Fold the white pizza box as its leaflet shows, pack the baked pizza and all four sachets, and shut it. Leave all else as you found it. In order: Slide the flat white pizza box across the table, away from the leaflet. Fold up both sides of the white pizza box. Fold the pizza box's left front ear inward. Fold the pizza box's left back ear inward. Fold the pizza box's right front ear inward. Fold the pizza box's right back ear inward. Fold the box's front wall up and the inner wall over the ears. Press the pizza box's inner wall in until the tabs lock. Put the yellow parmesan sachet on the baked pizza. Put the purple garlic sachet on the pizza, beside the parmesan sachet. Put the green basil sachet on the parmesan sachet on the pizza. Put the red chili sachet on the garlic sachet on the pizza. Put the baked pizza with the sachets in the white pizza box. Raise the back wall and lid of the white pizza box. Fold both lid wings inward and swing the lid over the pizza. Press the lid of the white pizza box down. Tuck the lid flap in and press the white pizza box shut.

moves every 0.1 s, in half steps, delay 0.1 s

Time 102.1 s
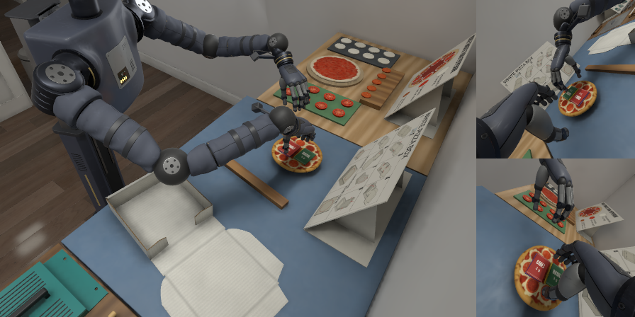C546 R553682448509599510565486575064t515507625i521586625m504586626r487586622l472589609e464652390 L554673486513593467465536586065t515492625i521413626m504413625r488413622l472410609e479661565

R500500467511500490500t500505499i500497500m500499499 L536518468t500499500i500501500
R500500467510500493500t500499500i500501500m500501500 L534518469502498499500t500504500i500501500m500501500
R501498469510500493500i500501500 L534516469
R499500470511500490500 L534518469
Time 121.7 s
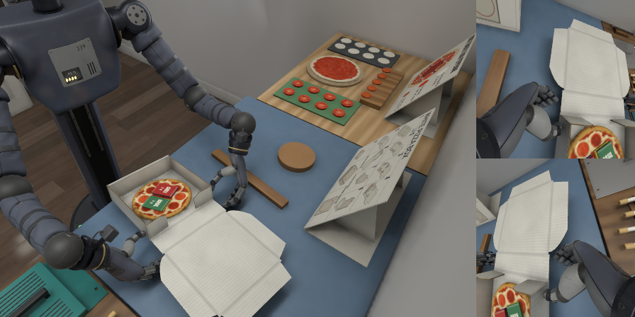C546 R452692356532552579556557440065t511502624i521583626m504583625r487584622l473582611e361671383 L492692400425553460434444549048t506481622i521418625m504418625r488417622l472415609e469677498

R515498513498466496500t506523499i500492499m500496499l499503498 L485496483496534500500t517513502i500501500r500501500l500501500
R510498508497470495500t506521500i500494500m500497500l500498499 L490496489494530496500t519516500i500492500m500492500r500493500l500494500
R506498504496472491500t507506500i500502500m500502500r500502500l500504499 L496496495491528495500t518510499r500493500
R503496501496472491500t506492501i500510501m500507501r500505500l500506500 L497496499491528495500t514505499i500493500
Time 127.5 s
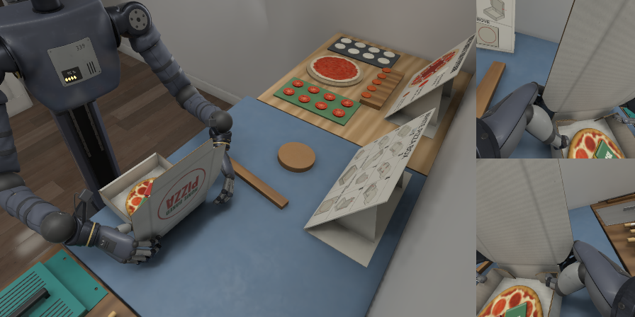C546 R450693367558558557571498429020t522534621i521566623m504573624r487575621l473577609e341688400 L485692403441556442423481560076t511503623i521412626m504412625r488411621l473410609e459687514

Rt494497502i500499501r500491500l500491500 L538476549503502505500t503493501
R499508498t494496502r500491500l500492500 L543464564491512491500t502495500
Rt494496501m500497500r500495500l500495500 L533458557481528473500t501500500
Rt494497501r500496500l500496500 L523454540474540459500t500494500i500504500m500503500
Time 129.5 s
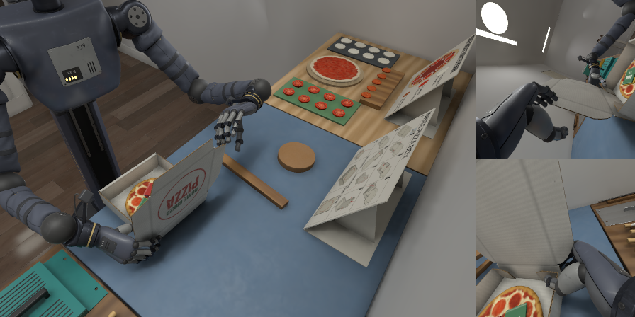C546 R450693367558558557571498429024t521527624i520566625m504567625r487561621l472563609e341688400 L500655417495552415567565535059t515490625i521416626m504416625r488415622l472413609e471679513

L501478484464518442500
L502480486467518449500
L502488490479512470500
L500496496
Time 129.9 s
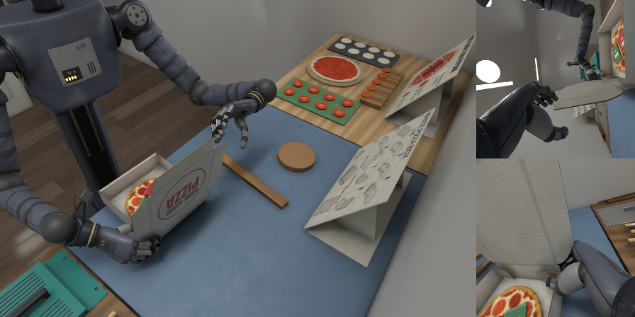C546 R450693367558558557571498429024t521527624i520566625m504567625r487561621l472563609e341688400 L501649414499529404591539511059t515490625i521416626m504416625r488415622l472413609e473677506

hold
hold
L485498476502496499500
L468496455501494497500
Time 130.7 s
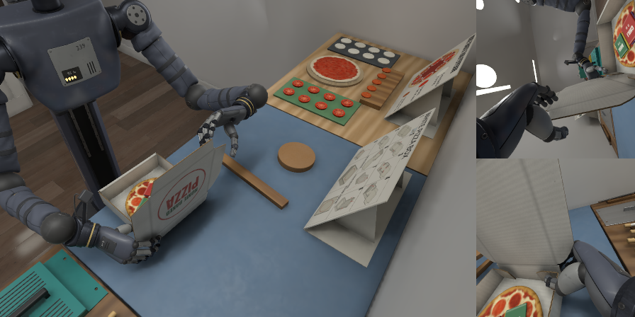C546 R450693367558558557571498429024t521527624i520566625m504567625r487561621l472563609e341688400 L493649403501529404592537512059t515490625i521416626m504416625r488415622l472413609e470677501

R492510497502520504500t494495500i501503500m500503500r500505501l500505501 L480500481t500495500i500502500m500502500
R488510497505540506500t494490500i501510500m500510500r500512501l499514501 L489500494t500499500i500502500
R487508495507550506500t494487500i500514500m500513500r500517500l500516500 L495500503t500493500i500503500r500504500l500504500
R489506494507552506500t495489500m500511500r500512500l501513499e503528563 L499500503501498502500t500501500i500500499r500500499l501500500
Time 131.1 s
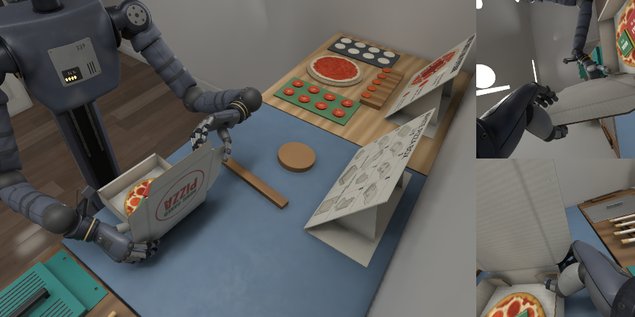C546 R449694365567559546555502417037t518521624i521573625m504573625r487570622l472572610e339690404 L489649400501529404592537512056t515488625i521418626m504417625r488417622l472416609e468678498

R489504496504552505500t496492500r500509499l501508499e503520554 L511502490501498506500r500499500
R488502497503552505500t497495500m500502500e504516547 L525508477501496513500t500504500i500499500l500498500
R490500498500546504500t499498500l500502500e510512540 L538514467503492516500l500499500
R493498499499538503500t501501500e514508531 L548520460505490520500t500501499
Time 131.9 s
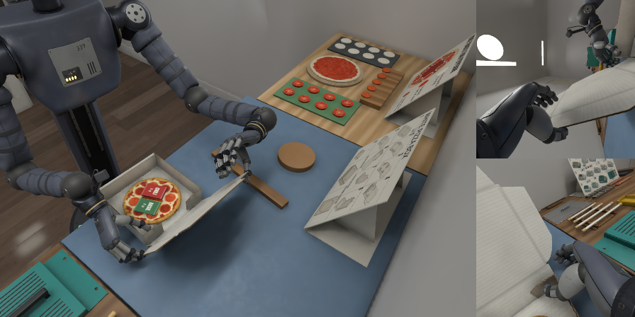C546 R446693363578562510505508401057t515511624i521582625m504583625r487583621l472586609e341695419 L505656387504534406578558524058t515490624i521417625m504418625r488417622l473415609e471672489

R476448480525476517500
R459456464510452513500
R462460460495438504500
R475462465486432493500
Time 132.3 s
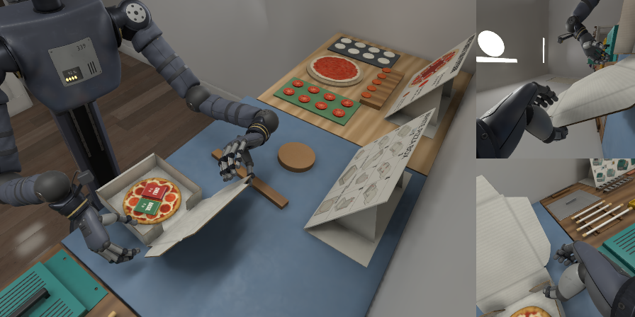C546 R440683359565568534525523406059t515510624i521584625m504584625r487584621l472587609e341688400 L506656386504534406577558525057t515489624i521417625m504418625r488417622l473415609e472671489

R484462470482432489500
R487460473480432490500 Lt500499501
R487460473480432490500
R486460474482434489500e526454452
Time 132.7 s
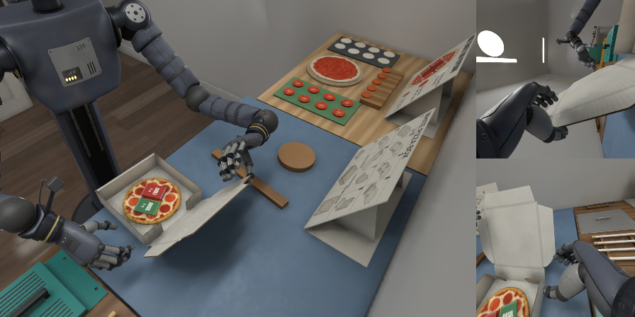C546 R436675353546571554570508429059t515510624i521584625m504584625r487584621l472587609e336678385 L506656386504534406577558525057t515489624i521417625m504418625r488417622l473415609e472671489

R487460473481434487500
R493462475478436486500
R499464478469440481500 Lt500499499
R507468481462448476500
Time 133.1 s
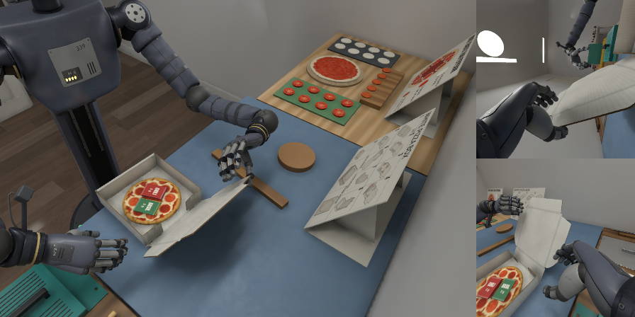C546 R433666348525576559595491471059t515510624i521584625m504584625r487584621l472587609e344666375 L506656386505534406577558525057t515489625i521417625m504418625r488417622l473415609e472671489

R518474483456460467500
R526482486451470461500
R533486489451476457500
R534488488450480455500
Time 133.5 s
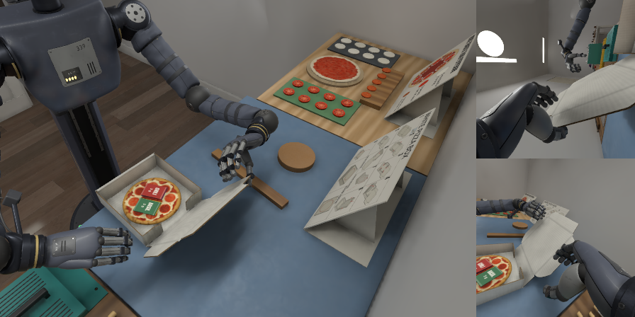C546 R438662343532587539593463507059t515510624i521584625m504584625r487584621l472587609e350661372 L506656386504534406577558525056t515489624i521417625m504418625r488417622l473415609e472671489

R534492488449482453500
R534492488451482452500 Lt500500501
R534494488451482452500
R536494488451482452500
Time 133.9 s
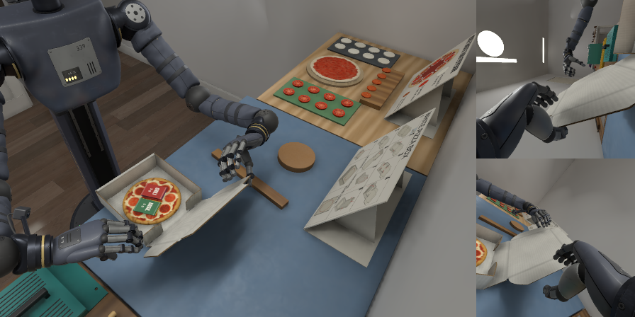C546 R446659340558580514572441538059t515510624i521584625m504584625r487584621l472587609e354664375 L506656386504534406577558525057t515489624i521417625m504418625r488417622l473415609e472671489

R535496486451482452500
R535494486449482453500
R537496485450482455500 Lt501499499
R535496486454482457500
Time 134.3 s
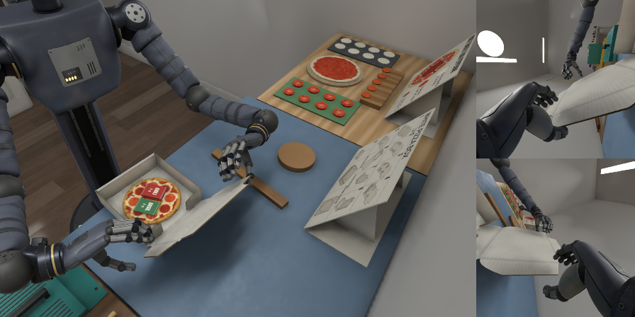C546 R455657336583556498542441569059t515510624i521584625m504584625r487584621l472587609e361665378 L506656386505534406577558525057t515489625i521417625m504418625r488417622l473415609e472671489

R523496492471490471500
R505498497489498490500
R498500501
hold
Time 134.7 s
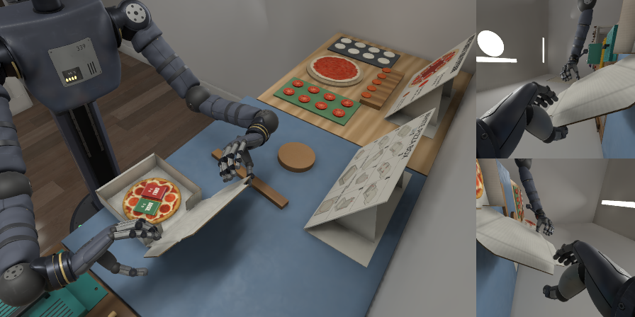C546 R460656334591540495528448581059t515510624i521584625m504584625r487584621l472587609e367661377 L506656386504534406577558525056t515489624i521417625m504418625r488417622l473415609e472671489

Lt500500501
hold
R500502500
R499502498
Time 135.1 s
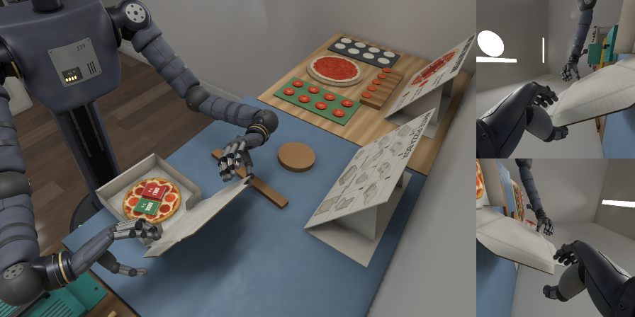C546 R460656335591541495528448581059t515510624i521584625m504584625r487584621l472587609e366661377 L506656386504534406577558525057t515489625i521417625m504418625r488417622l473415609e472671489

hold
Lt500499500
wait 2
R518506501500502500500
R534510502500504500500 Lt499499499
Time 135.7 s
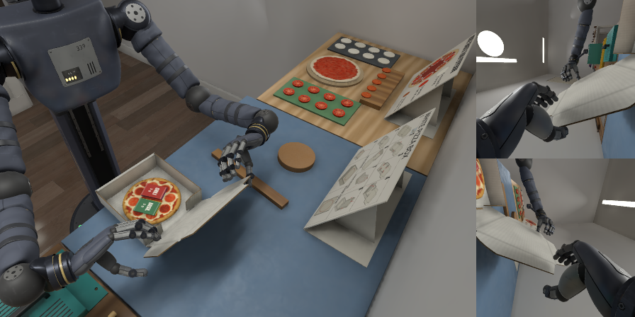C546 R460657334591541495528448581059t515510624i521584625m504584625r487584621l472587609e367661377 L506656386504534406577558525057t515489625i521417625m504418625r488417622l473415609e472671489

R535508513
R527502520
R523500527
R519500527t500505500i500496500m500496500r500496500l500496500 Lt501496500i500504500m500504500r500504500l500505500
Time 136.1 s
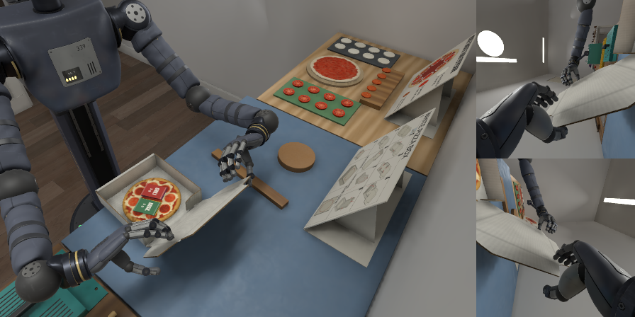C546 R466658337591541493529448580059t515510624i521584625m504584625r487584621l472587609e370661379 L506656386504534406577558525056t514488624i521417625m504418625r488417622l473415609e472671489

R508498518498502501500t500506500i500495500m500490500r500495500l500495500 L498500501505494496500t501495501i500505500m500505500r500505500
R498496510i500495500m500495500r500495500l500495500 L497500499508488494500t501500501i500505500m500505500r500505500l500505500
R491496504498502501500t500504500i500495500m500495500r500495500l500495500 L495500498508486494500i500505500m500505500r500505500l500504500
R488494503496504500500t500508500i500492500m500495500r500492500l500495500 L493500499507486492500t500495500i500502500m500501500r500505500l500505500
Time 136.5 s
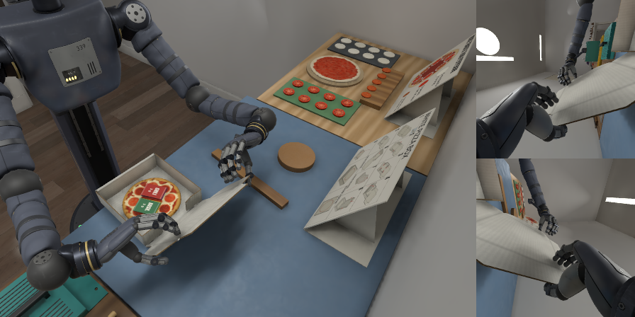C546 R469658341591541492531449580048t515515624i521579625m504577625r487580621l472581609e371664381 L506657386509537408578555530049t515486625i521422625m504422625r488422622l473420609e472672491

R491494504496504500500t500498500i500495500r500495500l500495500 L496500500507486492500t501480497i500508499m500503499r500504500l500504500
R492496506495504503500i500495500m500495500r500495500l500495500 L496500500508486490500t500498500i500504500m500503500r500503500l500503500
R494498507484508508500t500506499m500498499r500495500l500494500 L494502501511486482500t500503500i500505500m500505500r500504500l500504500
R495502509472512511500t501510499 L490502502514486474500m500504500
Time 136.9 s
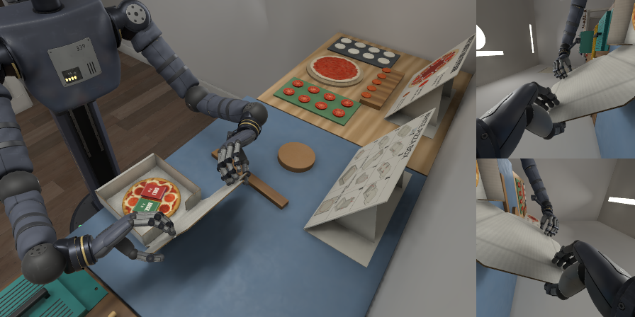C546 R467657341590542488533452581042t515515624i521572625m504572625r487573621l472575609e368666382 L506657386522542412577548542035t515477624i521429625m504426625r488427622l472425609e471674494

R495502509468512512500t501511499i500498499r500497500l500497500 L490502502517486470500t501487498i500505499m500502499r500504500l500504500
R498502510468514512500t500510499i500497499m500498500r500498500l500498500 L490504502517486470500t502469493i500512497m500505499
R499502512471520513500t500510499i500496499r500498500l500498500 L490502502519482474500t504456484i499519494m500508497
R500500513476524515500t500511498i500495499m500498500 L487500500519476478500t504461485i499519494
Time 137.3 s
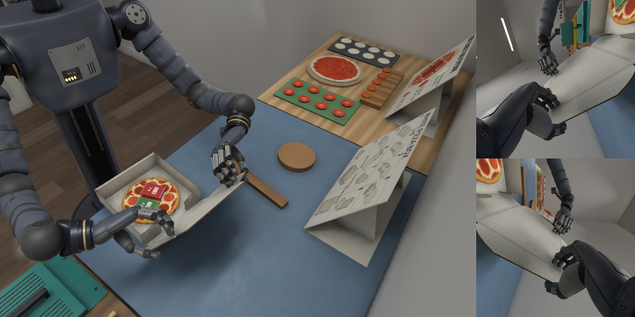C546 R465658342584545469545474586036t516520624i520571625m504571624r487568621l472570609e363670383 L505658386541545420580525555031t516477624i521432625m504430624r488431622l472430609e473674498

R500496513481528516500t500513498 L485496496517472483500t504471487i500518494m500508498r500504500l500504500
R500494513485530516500t500513498i500495500m500499500 L485496496518470487500t502483493i500519493r500506500l500506500
R502494514489530518500t500513498m500499500 L485496496520468491500t502486494i500519493m500506499r500506500l500506500
R505494515490530522500t500514497i500494499m500497499r500498500l500498500 L487496495522468494500t502483493i499519493m500506499r500505500l500505500
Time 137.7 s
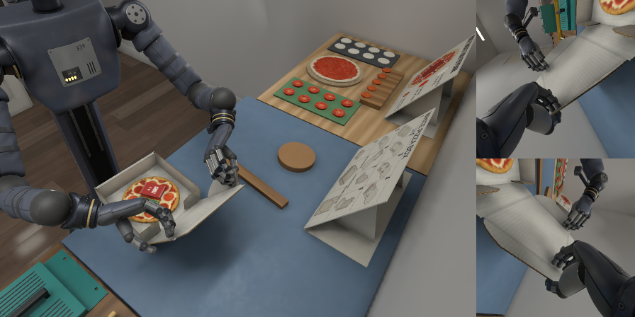C546 R464657343570547447563493577030t516524624i520568624m504569624r487567621l472569609e359672384 L503657387561548437569506572004t516457619i521439624m504438622r488435622l472434609e473674498

R505492515498528523500t500514497i500493499m500495500r500497500l500497500 L487494495523472502500t503479490i499518493e486488447
R506492517507524525500t500514497i500494499m500495500r500497500l500497500 L486494493525478511500t503475488i499519493m500506499r500504500l500503500
R506492517513518523500t500513497i500494499m500496500r500497500l500497500 L483492492523482516500t503473487m501506498l500503500e508466455
R506490517514512520500t500514496i500493498m500496499r500496500l500496500 L482492495518488516500t503472486i499517493m501506498r500503500l500503500e519462469
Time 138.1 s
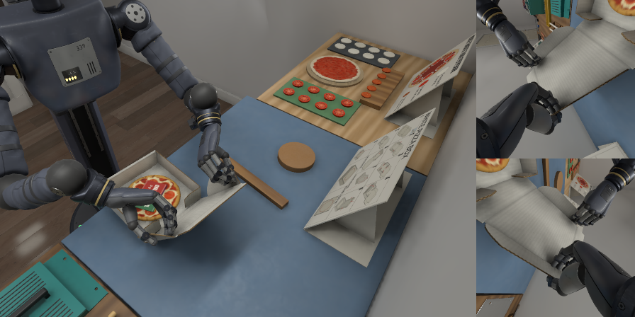C546 R464657345549557434577506563017t517531623i520562624m504565624r487564621l472566609e363670383 L501657387571557459554494584001t516459621i521445623m504442623r488441622l472439609e471671488

R503490516510506511500t500515495i500493498m500495499l500496500 L481494498511496510500t503471484i497517492m500507497r500504500l500504500e514476483
R501490517505496502500t500514495i500494498m500496499r500497500l500497500 L481494498503504507500t503469483i495517492m500507498r500506498
R499492516509482496500t500514495i500495499m500496499r500498500l500498500 L481494498495518509500i496518492r501506497l501503500
R500492515514472491500t501516494i500496499m500497499r500497500l500498500 L483494497488530512500r501506497
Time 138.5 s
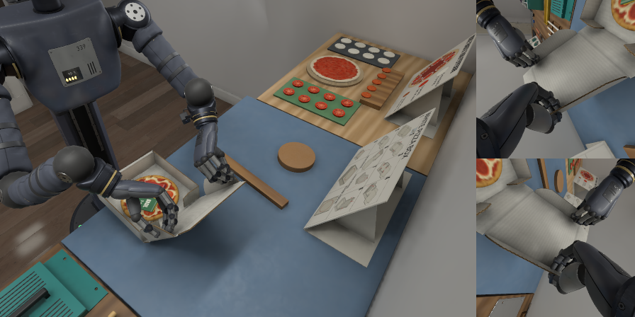C546 R464655348542565437579509561005t516537622i520555622m504559623r487560621l472562609e367667382 L499656387568566468550491586000t515459622i522447623m504445622r487444622l472443609e474667484

R505494515515466489500t501518493i500496499m500497499l500497500 L485496496486534513500r501504499
R507496515513466490500t502520493i500495499m500497500r500497500 L487496495488534512500t506468483r500502499
R505498511509478491500t502520492i500494498m500497500l500498500 L489496494492522510500r500502499
R503498507505492496500t502521492i500491497m500496500r500497500l500497500 Lt506469483i501518491r500503499
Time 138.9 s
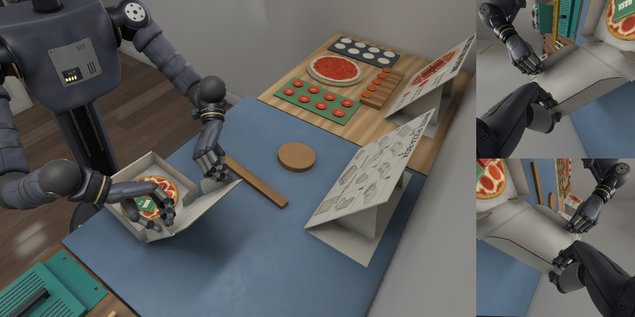C546 R464654351558567454564498577000t516539622i520553622m504556622r487557621l472559609e366666381 L497655387554567448568502573000t514459622i519447624m504446623r488446621l473445609e475667489

Rt502522490i499489495m501496499r500497500 L490498493498504501500r500503499
Rt502523490i499487495m501496499r500497500l501497500 Li501519490
Rt502525488i499486494m500496498
R510500502t502526488 L496498491
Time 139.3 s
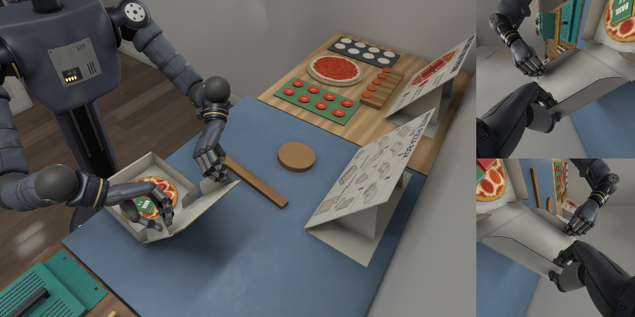C546 R464654351561566456562496579000t517540622i520553623m505553623r487553622l472556609e366666381 L496655386551567446570504571000t514458622i519447624m504446623r487446621l473445609e475667489

R529496482497498493500t502527487i500486493m500496498 L517492470494504496500
R550488459491496485500t503528486i500485493 L538488449487506491500
R556486454486494480500t503529485i499484492m501495498r501495498 L545486444481506487500m500506496
R545486464485494476500 L534486455478506481500
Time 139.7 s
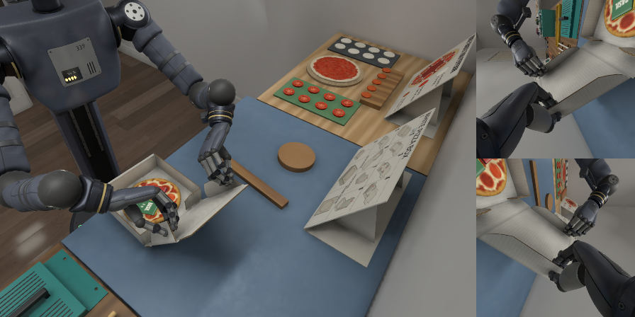C546 R469653346564562454561495579000t517540622i521552624m504553623r487553622l473554609e369664380 L501653381553562442572504570000t514458622i519447624m504446623r487445621l473445609e476665486

R506488504480494472500t503530484i499483491m500494497 L495488494474508477500
R462490542476492467500t502532483i496483491e451570536 L451488532469510472500
R437494564475490465500e432584549 L428490553467510471500e463570572
R434500568476490467500t502533481i496482490r500498499e428578553 L423496558469510472500e458568577
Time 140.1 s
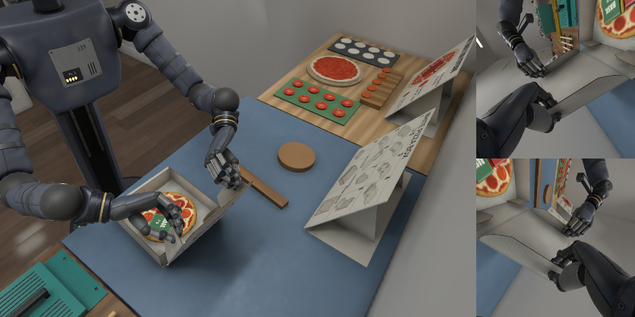C546 R471650343576540449557496582000t518539622i523552624m504553623r488551621l473554609e366669383 L503651379559541430575503566000t514458622i519447624m504446623r487446621l473445609e474670491

R437510564477490469500 L426506554471510471500e458560581
R441520563477490469500 L430516553471510471500e456550586
R442524565475492470500 L430520553474510472500t506470484e458540590
R445524561477492473500 L432522549475508474500
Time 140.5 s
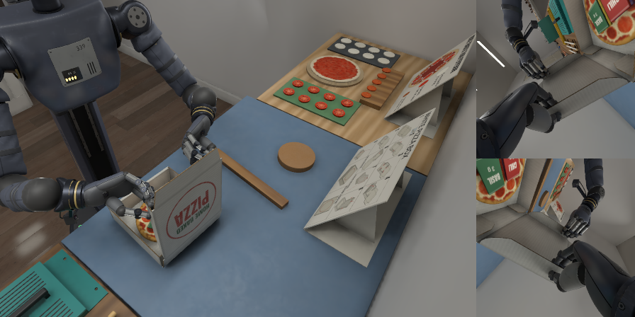C546 R456649356585510449552500586000t517540622i522552624m504553623r487552621l473554609e349684396 L489650392561510421579500561000t514458622i519447624m504446623r487446621l473445609e465683510

R468516541486494484500 L456514529484506485500
R495508518 L481506507
R507506506502496499500 L495504494500502500500
hold
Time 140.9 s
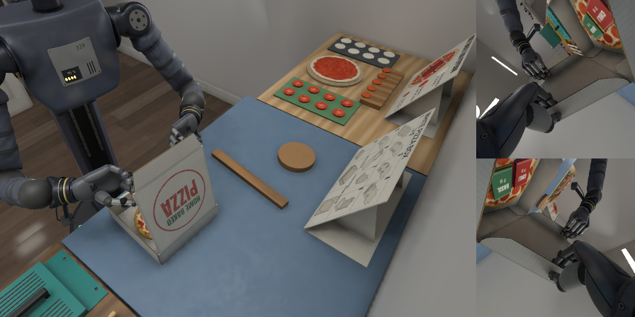C546 R448651364586493450551503586000t517540622i522552624m504552623r487552621l473554609e339691405 L480651400559493419581497559000t514458622i519447624m504446623r487445621l473445609e461686522

Rt504533482i497481489 L493504494
R502506510t503530484i498483491 L489506496t506473486i501517491r500502500
R486516522502498504500t502523490i498487494m501497499r501499500 L473514508503502503500t505480492i501513494m501504498r500501500
R469526537500498504500t501516494i499491496m501499500r501500500 L454524519505502502500t504487496i502509496m500502499r500500501
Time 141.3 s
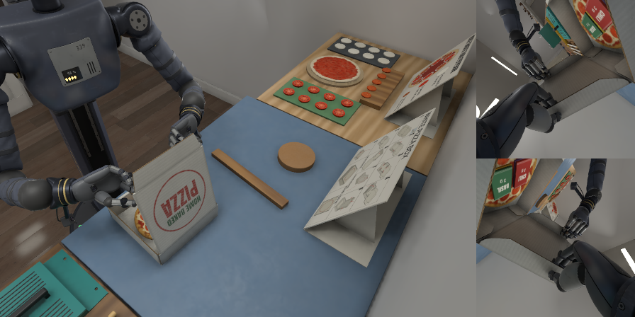C546 R447651364586492450550503586000t517539622i521552624m504553623r487552621l473554609e339691406 L480651400559493419581496559000t514458622i518447624m504446623r487445622l473445609e460687522

R460532543500498504500t501512496i500493497m500501500 L446532527505502502500t504491497i502507497m500501499
R461536540500498504500t502510497i499494497r500501500 L452536525505502502500t504492497i500505498m500499500r501503499
R469538537500500504500t502508498i500495498r500499500e459512545 L458538524504500500500t503492498i500502499m500497502r500502499e457516531
R472540535t502508498i501497499m500502501e465510547 L463542524504500498500t502492498i500501499e456514534
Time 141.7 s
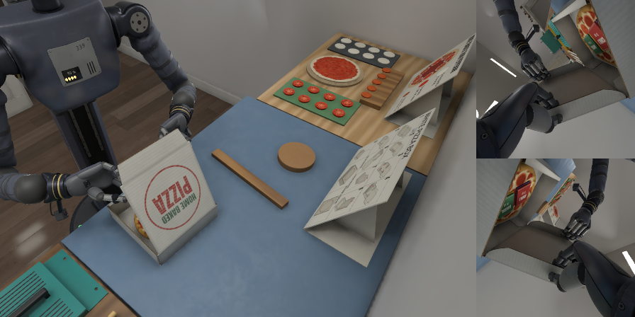C546 R439657372586494450551505586001t515537623i520553624m504553623r488552621l473554609e329693412 L470657406559495419581495559002t514464624i521448624m504446622r487446622l473445609e453690529

R476540529499500503500t503507498r500499500 L470542521504500498500t502492498m500498502
R481538522i500499500 L476540515i500499500
R484538518501500502500t502507497i500499499 L480538514503500501500t502492497m500499500
R486540517501500502500t502507498 L482540513503498501500
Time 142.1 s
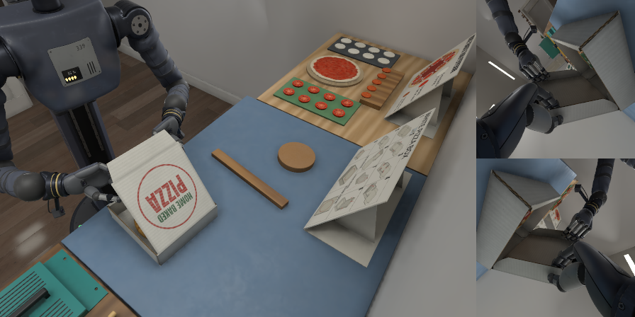C546 R433665377586495449552507585004t515535624i521552624m504555624r488551621l473554609e321695421 L464665411559495420580493559006t514466624i521447623m504443625r487448621l473445609e445692536

R484538518499500503500 L482540513502498499500t502492498
R486536517i499500500 L481536511
R492524510i500501500m500501500 L487524506503500501500
Rt500508498i500502501 L496512500503500501500i500499501
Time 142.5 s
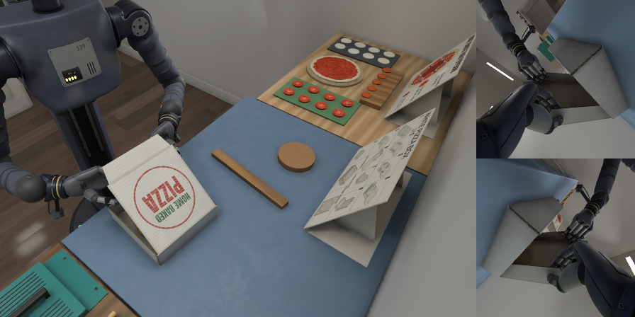C546 R429672381585496448552508585005t516533624i521552623m504555624r488551621l473554609e316694428 L460672415560495420579492560007t514467624i521447624m504443624r487448621l473445609e441692543

R501504502500500500500 L499504498
hold
Lt502492498
hold
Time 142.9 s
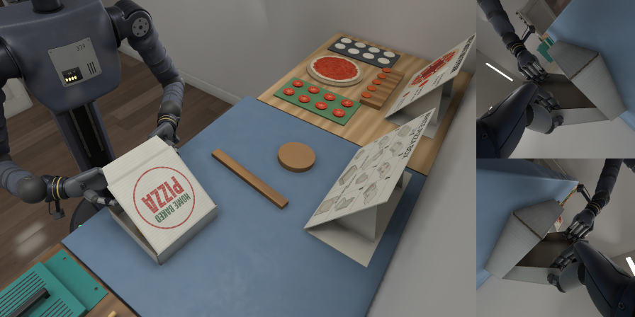C546 R429673381585495448552508585006t515533624i521554624m504556624r488551621l473554609e315694429 L459673415560496420579492560008t514467625i521446625m504443624r487448621l474445609e440692543

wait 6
L499504498
Rt501517494i500495498m500497499 L498506501t501493498i500499500m500499500r500498500l499498500
Rt503530487i499488495m500494498r500498499 L499510503t501498499i500495501m500496501r500494500l498495500
Rt505539479i499484492m500491496r500497498l499500500 Lt501502500i500492501m500494501r500491500l500493500
Ri499484492 Lt501502500i500492501r500491500l500493500
R500500500500500500500t505534481i499480490m501494497r500497499l498497500 L500500500500500500500i500495500l500493500
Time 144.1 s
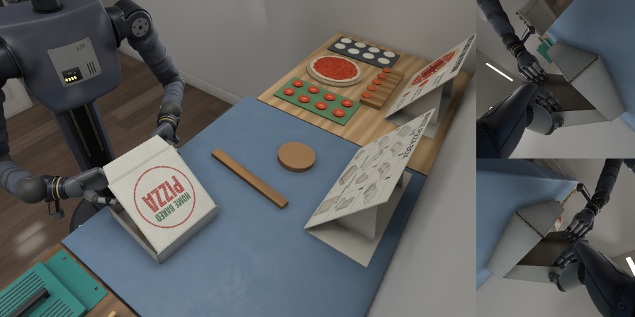C546 R429673381585495448553508585000t516539623i520553624m504551623r488549620l474555609e315694429 L459674416560496420579492560016t514471625i521441625m504439625r487442621l473440609e440691544

Rr500498499 Lt502496499
Rt504534481 Lt502494498
Ri498481491r501497499 Lt502493498
Lt502491498
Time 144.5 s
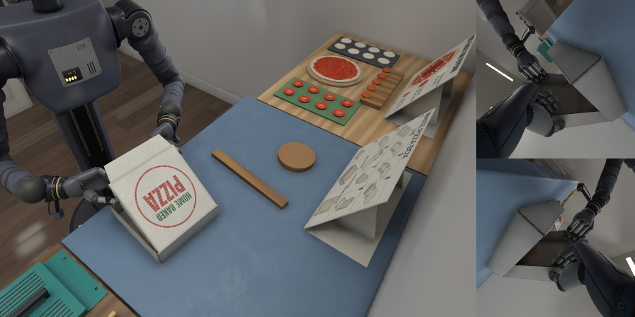C546 R429673381585495447553509585000t516539623i521552624m505551623r487549620l474553609e315694429 L459674416560496420579492561024t514475625i521436625m504437625r487436621l473434609e440691544

hold
R503502501503498501500 L501506502501500502500t501490498
R505502502 L500512504502500504500i500499500m500499500r500498500l500499500
R505502502503498501500 L496518506504500505500t502490498
L495520509504500505500m500499500
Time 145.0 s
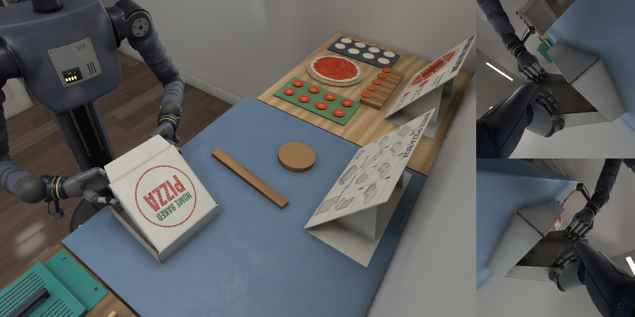C546 R429673381585496448552508585000t516539623i521551624m505550623r488549620l474552609e315694429 L459674416561496421579492561022t514473625i521436625m504436625r487436621l473433609e440691545

L488534517508500507500t502491498
L481550526512500512500t502494498i500498500m500497500r500498500l500498500
L508538549514498516500t501497499
Ri498482490r501495497l497500500 L548516570516498515500t499506501i500498500l500498500e540454567
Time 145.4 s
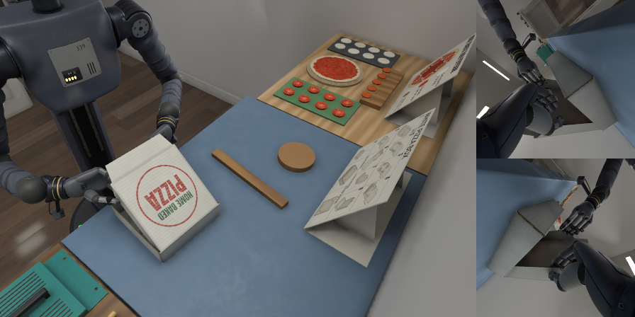C546 R429673382586496448552508585000t515539623i521551624m505551623r488550621l474552609e315694429 L457682420561504421580493560016t516466623i521435625m504435625r487434621l473432609e437690549

L569500574516498519500t499515502i500491500m500491500r500491500l500491500e558442568
L572488566515494524500t499514501m500492500e554444554
L559476532513488533500
L541464494510482541500t500504500
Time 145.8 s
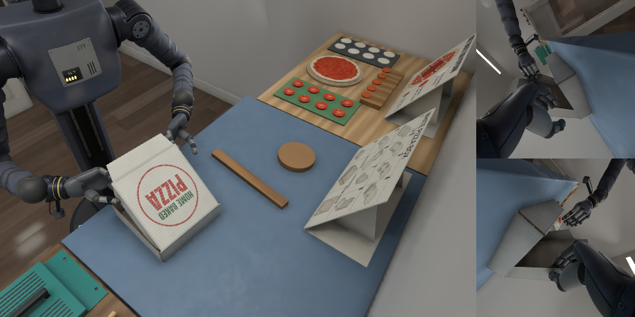C546 R429673382586496448552508585000t515539623i520551624m505551623r488550621l474552609e315694428 L469683435560522424579498562036t515478624i521427625m504427625r487426621l473424609e448679563

L532458474509478544500
L530456470509478544500
L530456470509480544500
L530456470508480545500
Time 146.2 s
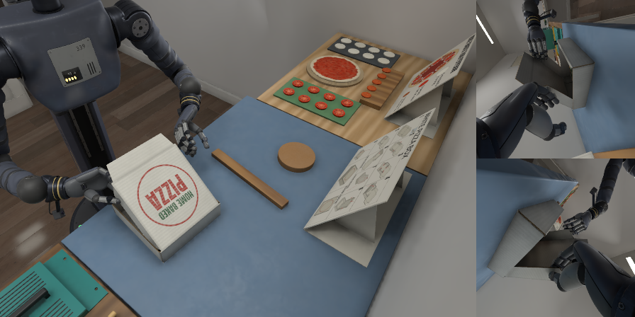C546 R429673382586496448552508585000t515539623i520551624m505551623r488550621l473552609e315695428 L477676433559548435567516573042t515482624i521425625m504425625r487424621l473422609e447687549

L532456470508478545500
Rt506534482 L532456470510480546500e538500401
L533458471509480544500e541490404
L531458472509480544500
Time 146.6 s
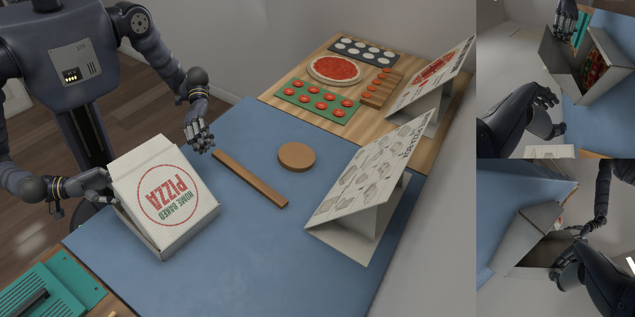C546 R429673382586496448552508585000t515539623i520551624m505551623r488550621l473552609e315694429 L484667427548570447546531583042t515482624i521425625m504425625r487424621l473422609e455689528

R500500500 L532460470509478544500
L531460466509476544500t500502500i500498500m500498500r500498500l500498500
L523470454511472539500t500511500i500489500m500489500r500490500l500489500
L514482440515468533500t500515500i500485500m500485500r500485500l500488500
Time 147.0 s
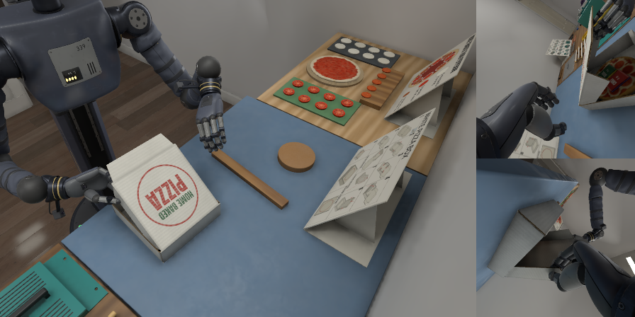C546 R429674382586496448552508585000t515539623i520551624m505551623r488550621l474552609e315694429 L490659420529587460520536591043t515482624i521425625m504425625r487424621l473422609e464684509

L505494429519466527500
L499502421523462520500l500497499e518452421
L494506417524460518500l500497499e528440432
L495510418524462518500t500502500i500498500m500498500r500499500e527436435
